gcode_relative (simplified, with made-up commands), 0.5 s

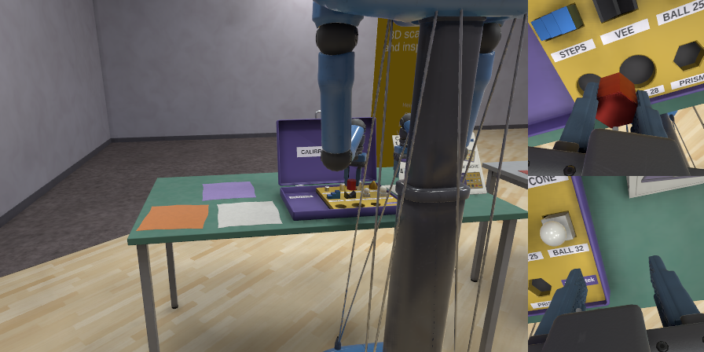R 451 -232 135, 0 1 -100, 0 -100 -1, 64. L 406 19 125, 0 1 -100, -50 -86 -1, 36. Base. Camera -1000 565 594, 95 -12 -29, -13 -99 -1

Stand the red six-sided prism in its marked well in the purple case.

T1 G91 G1 X-1.4 Y-6.3 Z1.2
T2 G91 G1 X-17.6 Y-82.6 Z-15.4 A0.0 B0.0 C0.0 S25.8
